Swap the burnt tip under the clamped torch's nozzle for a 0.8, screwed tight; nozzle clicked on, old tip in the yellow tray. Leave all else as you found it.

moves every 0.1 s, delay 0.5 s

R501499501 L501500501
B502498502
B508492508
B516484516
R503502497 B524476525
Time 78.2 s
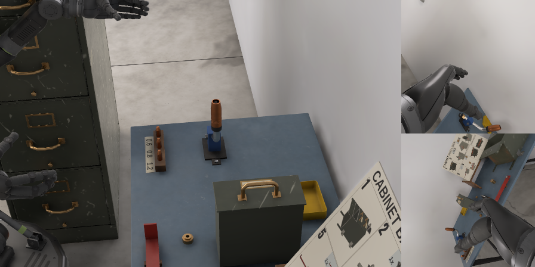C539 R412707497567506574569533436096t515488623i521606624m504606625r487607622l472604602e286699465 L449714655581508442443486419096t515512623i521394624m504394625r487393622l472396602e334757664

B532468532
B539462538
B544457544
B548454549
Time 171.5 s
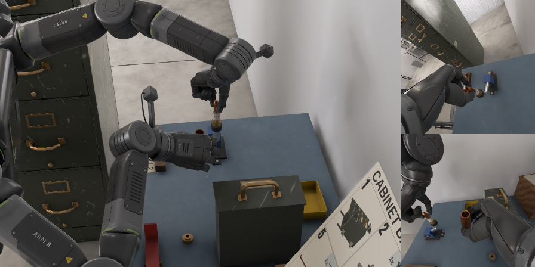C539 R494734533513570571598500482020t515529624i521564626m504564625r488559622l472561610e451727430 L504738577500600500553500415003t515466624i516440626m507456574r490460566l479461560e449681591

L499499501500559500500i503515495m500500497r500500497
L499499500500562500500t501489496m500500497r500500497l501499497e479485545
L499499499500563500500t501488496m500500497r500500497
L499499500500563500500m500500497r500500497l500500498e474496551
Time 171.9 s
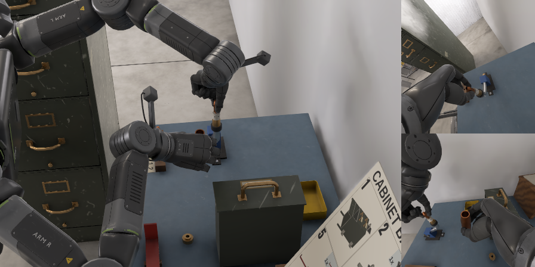C539 R494734533513570571598500482020t516529624i521564626m504564625r488559622l472561610e451727430 L504738577500600500523500403001t515464624i515440626m507456574r490460566l479461560e448677596

L499499499499563500500m500500497r500500497l500500498
L498499499500561500500e475512548
L498499499500560500500t503489496i501513495m500500497r500499497l500499498
L498499499500556500500
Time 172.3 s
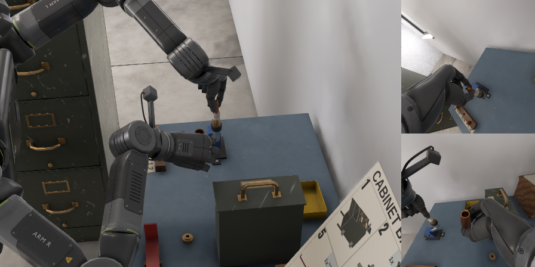C539 R494734534513570571598500482020t516529624i521564626m504564625r488559622l472561610e451727430 L504739577500600500448501415000t515464624i517442626m507456570r490460562l479461556e441670611

L498499499499549500500m500500497l500499498e487520526
L499499499499545500500
L499498499500544500500m500499498r499499499l500499499
L499499499500544500500e505540510
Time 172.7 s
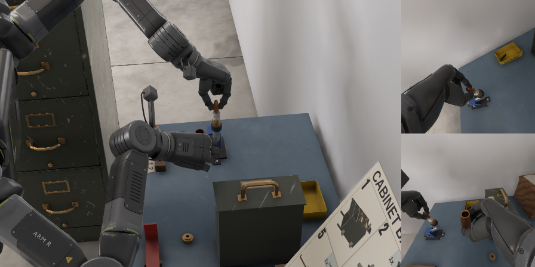C539 R494734534513570571598500482020t516529624i521564626m504564625r488559622l472561610e451727430 L504739577500600501402500481000t514464624i517442626m507456567r490460559l479460554e432671631

L498499499500544500500
L498499500500546501500r500498499
L498498499500549501500
L498499499500553500500
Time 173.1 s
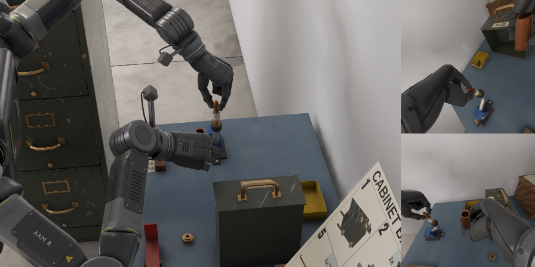C539 R494734534513570571598500482020t516529624i521564626m504564625r488559622l472561610e451727430 L504739577501600500410500545000t515464624i516442625m507456564r491459557l479459552e426679642

L498499499500559500500
L498499499500560499500
L498499499500556500500e534500442
L498498500501540500500
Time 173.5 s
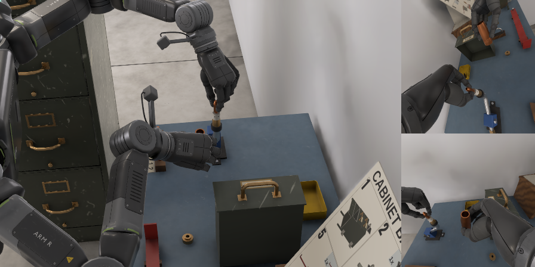C539 R494734534513570571598500482020t516529624i521564626m504564625r488559622l472561610e452727430 L504739577500600500458500591001t515464624i516442625m507455563r490457556l478459551e432695642

L498498500501521500500
hold
hold
Li502511496
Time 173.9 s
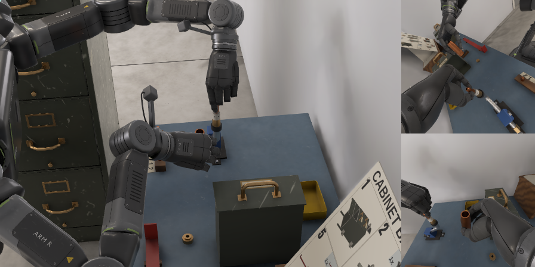C539 R494734534513570571598500482020t516529624i521564626m504564625r488559622l472561610e452727430 L504739577500600499524501597001t515465624i516443625m507455563r490457556l478459551e441700630

Lt501491498i501507498
L498498501502495499500t500497499i500502499
L498498501501491499500t500501500i500499500
L498499501501485500500t500501500i500498500
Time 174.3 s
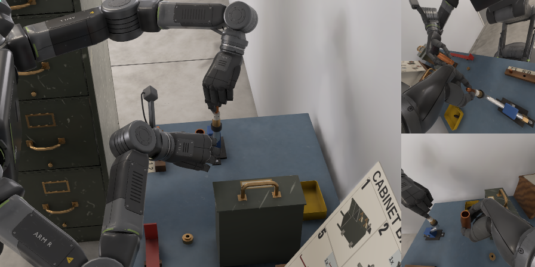C539 R494734534513570571598500482020t516529624i521564626m504564625r488559622l472561610e451727430 L504739577500600499549501587002t515466624i516444625m507455563r490457556l478459551e447699618

L499499501501479500500t501501500i500498500
L499499501501466500500t501502500i500497500
L499499501500454499500t501502500e473496544
L499499501500445499500
L499498501499443499500i499497500m500500502r500501502l500501502e467479538
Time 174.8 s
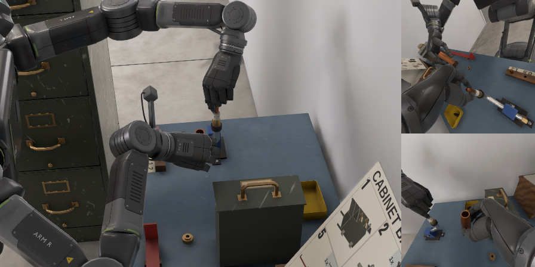C539 R494734534513570571598500482020t516529624i521564626m504564625r488559622l472561610e451727430 L504739577500600499545500590003t515467624i516443625m507455563r490457556l478459551e446699620

L499499500499446499500l500501504
L499499500499451499500m500501507r500502506l500501503
L499499499499454499500i500499500m500500505r500501504e486472507
L499498500499455500500i500499500m500500503l501502503
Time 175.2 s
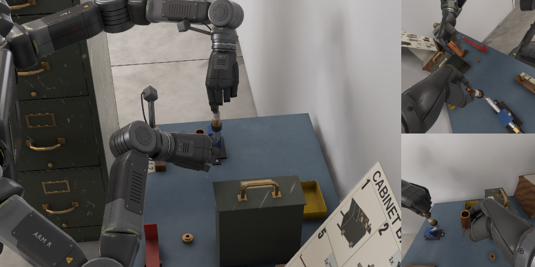C539 R494734534513570571598500482020t516529624i521564626m504564625r488559622l472561610e451727430 L504739577500600501505499600007t515469624i516440625m507455563r490457556l478459551e440699632

L498498500499456500500m500501504r500500502
L498499499500455500500r500500502l501501503
L499499499500452500500m499501504r500500502e512490483
L500499499500448500500r500500502l500500502
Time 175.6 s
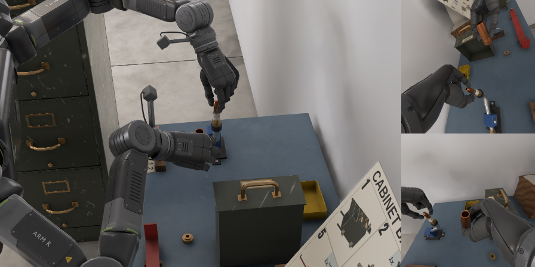C539 R494734534513570571598500482020t516529624i521564626m504564625r488559622l472561610e451727430 L504739577500600501439500579009t516470624i515437625m507455566r490458559l478460554e429691644

L500499500500443500500m500499502r500500502
L500498500500439499500
L499498500500437500500r500501501l500499501e529490450
L499499500500436500500r500501501e528492445
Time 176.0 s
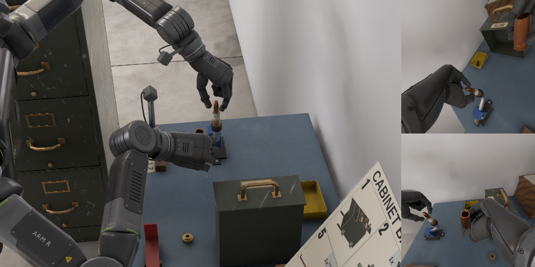C539 R494734534513570571598500482020t516529624i521564626m504564625r488559622l472561610e451727430 L504739577500600500405500532009t516470624i515436625m507457571r490459563l479462557e427680642

L499499500500436501500e526496443
L499499500500436500500
L498499500500437501500
L498499500500437501500e518517452
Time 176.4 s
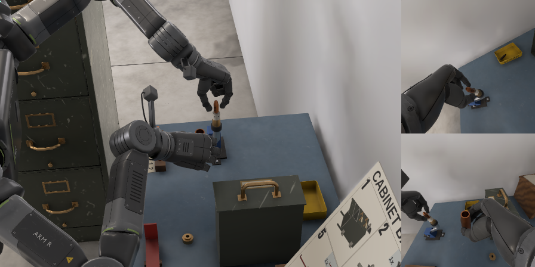C539 R494734534513570571598500482020t516529624i521564626m504564625r488559622l472561610e452727430 L504739577500600500408500461009t516470624i515436625m507456574r490459565l479462559e434677631

L498499500500441501500
L498499500500447500500e510509457
L498500500500465500500
hold
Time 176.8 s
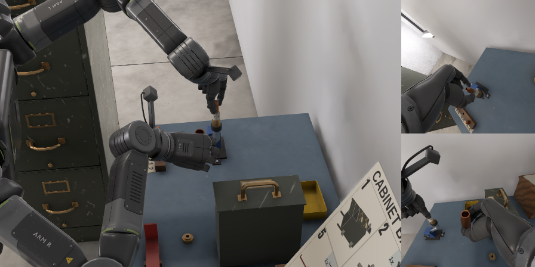C539 R494734533513570571598500482020t516529624i521564626m504564625r488559622l472561610e452727430 L505739577501600500467500405009t516470624i515436625m507456574r490460566l478461560e444675611

hold
hold
hold
hold
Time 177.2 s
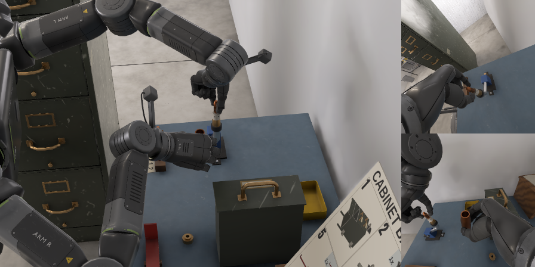C539 R494734533513570571598500482020t516529624i521564626m504564625r488559622l472561610e451727430 L504739577499600500544500410009t516470624i515436625m507456574r490460566l478461560e449682594

L499499502
hold
L498499502
hold
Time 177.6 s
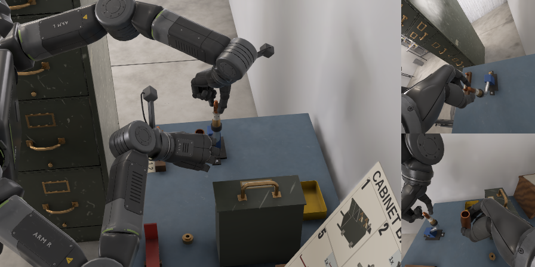C539 R494734534513570571598500482020t516529624i521564626m504564625r488559622l472561610e451727430 L504739577500600500556500417009t516470624i515436625m507456574r490460566l478461560e450682591

hold
hold
Lt499496500i500504500
L499499501500502500500
L499499501500504500500t499496500i500504500
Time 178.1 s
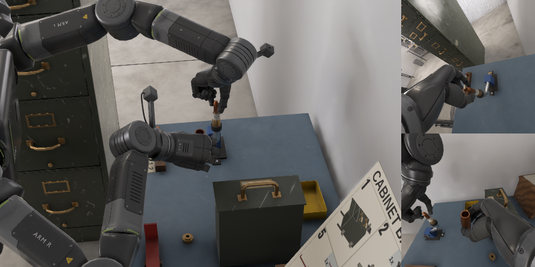C539 R494734533513570571598500482020t516529624i521564626m504564625r488559622l472561610e451727430 L504739577500600500555500417009t516470624i515436625m507456574r490460566l478461560e450682591

L499499501500508500500t500496500i500504500
L498499500500513499500t500496500i500504500
L498499500500519499500t500501500i500503500
L498499501500531500500t501496498i501505498e491482517
L499499501500544501500t501491497i502509496m500500497r500500498l501500497
L499499501500554500500t501487496i502512495r500500497
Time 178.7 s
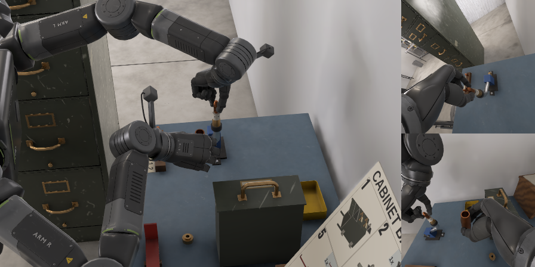C539 R494734533513570571598500482020t516529624i521564626m504564625r488559622l472561610e451727430 L504739577500600500553500415004t515467624i516440625m507456574r490460566l478461560e450682592

L499499501500559500500m500500497
L499498501500562500500m500500497r500500497l501500497
L499498501500563500500m500500497r500500497
L499499500500563500500m500500497e474497552
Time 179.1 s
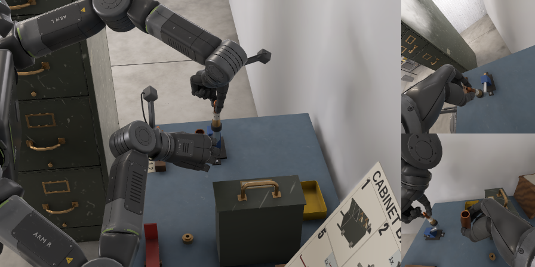C539 R494734534513570571598500482020t516529624i521564626m504564625r488559622l472561610e451727430 L504739577501600500530500405003t515466624i516441626m507456574r490460566l478461560e448677596

L499499500500563500500m500500497r500500497l500500498
L498499500500562500500
L498499500499560500500m500500497r500499497l500500498e476518545
L499499500499555500500
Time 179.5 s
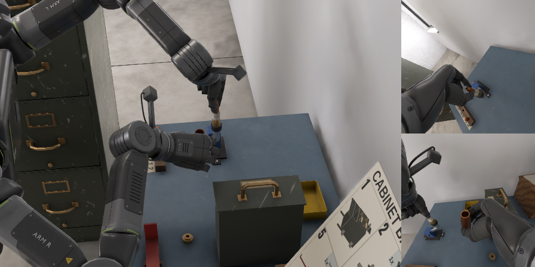C539 R494734533513570571598500482020t516529624i521564626m504564625r488559622l472561610e451727430 L504739577500600500456500410000t515464624i516442625m507456571r490460563l479461556e441670611

L499498500500549500500i502512496m500500497l500499498
L499499500500545500500
L499499499500543500500m500499498r499499499
L499499499500544500500e505538509
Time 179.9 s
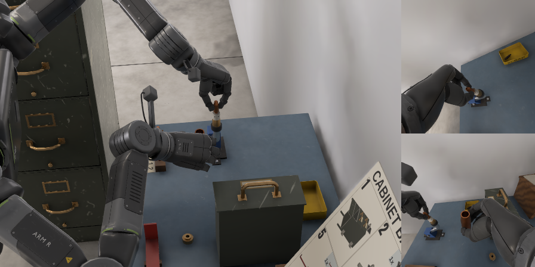C539 R494734534513570571598500482020t516529624i521564626m504564625r488559622l472561610e451727430 L504739577500600501402500481000t515464624i516442625m507456567r491460559l479460553e430674635

L499499500500545500500
L498499500500547500500r500498499l500499499
L498499500500550500500
L498499500500553500500
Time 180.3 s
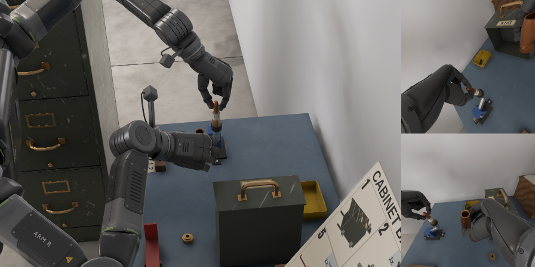C539 R494734534513570571598500482020t516529624i521564626m504564625r488559622l472561610e451727430 L504739577500600501407500538000t515464624i516441625m507456564r491459557l479460552e426680642

L499499500500558500500
L499499499500559499500
L498499499500556499500e534500444
L498498499500541500500
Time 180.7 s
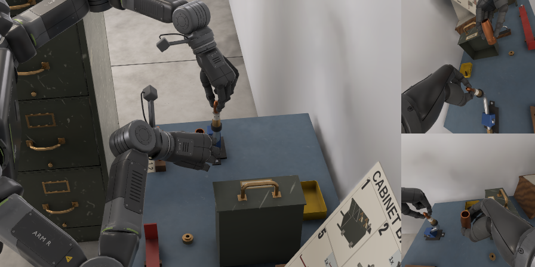C539 R494734534513570571598500482020t516529624i521564626m504564625r488559622l472561610e451727430 L504739577500600500451500587001t515464624i516441625m507455563r490458556l478459551e432695642

L498498500501522500500
hold
hold
hold
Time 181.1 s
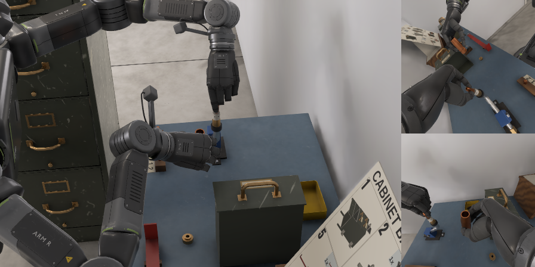C539 R494734534513570571598500482020t516529624i521564626m504564625r488559622l472561610e451727430 L505739577500600500514500599001t515464624i516442625m507455563r490457556l478459550e441700630

L498499501501495500500t501491498i501507498
L498499500501491500500t500498499i500502499
L498499501501485500500t500501500i500499500
L499499501501480499500t501501500i500498500
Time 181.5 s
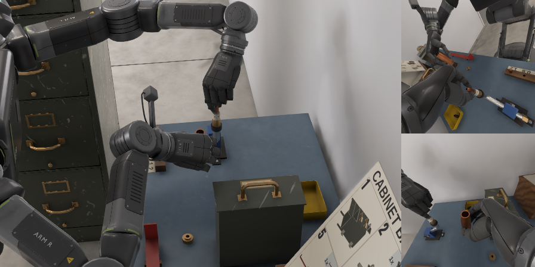C539 R494734534513570571598500482020t516529624i521564626m504564625r488559622l472561610e452727430 L504739577500600499549501587001t515465624i516443625m507455563r490457556l478459550e447699618

L499499501501468499500t501501500i500497500e481499534
L499499501501456499500t501502500i500497500
L499499501500446500500t500503500e467492545
L499498501499442500500e467483539
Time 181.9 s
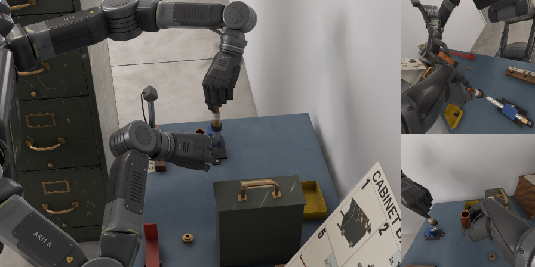C539 R494734534513570571598500482020t516529624i521564626m504564625r488559622l472561610e451727430 L504739577500600499545501589002t514466624i516443625m507455563r490457556l478459550e446699620

L499498500499444499500t500501500i499499500m500502503r500501504l501502502
L499498500499451499500i499499500m500501505r500502504l501503503e478472517
L498499499499454499500i500498500r500501503l500501504
L499499500499455500500i500499500m499500503r500503504l500501503
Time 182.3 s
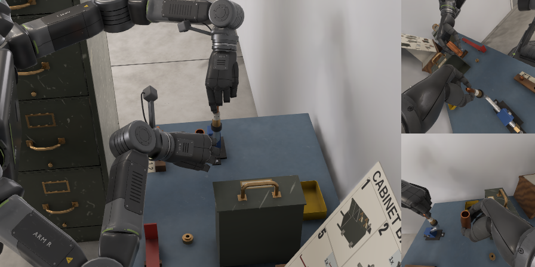C539 R494734534513570571598500482020t516529624i521564626m504564625r488559622l472561610e451727430 L504739577500600501499499600006t514468624i516439625m507455563r490457556l478459550e437698636

L499499499500455500500m499502504l500499504
L499499499500455500500m500502504r500502503
L499498499500452500500m500501504r500500502l500500503e510489485
L499498500500449499500r500500502l501501502
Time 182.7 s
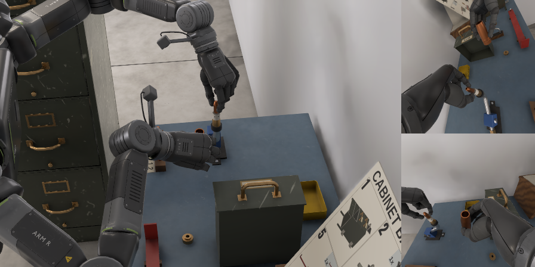C539 R494734534513570571598500482020t516529624i521564626m504564625r488559622l472561610e451727430 L504739577500600501440500580008t514470624i515438625m507456565r490458559l479460552e429691644

L500499500500445500500l500500502
L500498500500440500500m500499502r500499501l500500501
L500499500500437500500r500499501l500500501e529490451
L499499500500436500500e528490445
